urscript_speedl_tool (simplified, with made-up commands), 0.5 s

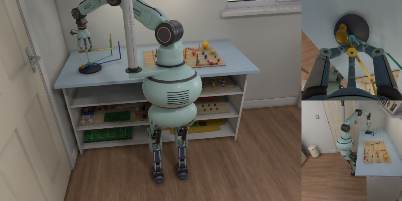R -484 604 1633, 0 100 0, 73 0 69, 23, tips 0 -18 146, 17 10 145, -17 10 146. Base. Camera 1536, -3 54 84, 100 5 0

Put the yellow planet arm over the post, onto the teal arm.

speedl(in_tool([-0.001, 0.000, 0.140, 0.00, 0.00, 0.00]), a=5)
rq_move(241)
set_thumb([0.000, 0.000, 0.000])
set_index([0.000, 0.000, 0.000])
set_middle([0.000, 0.000, 0.000])
set_base([0.000, 0.000, 0.000])
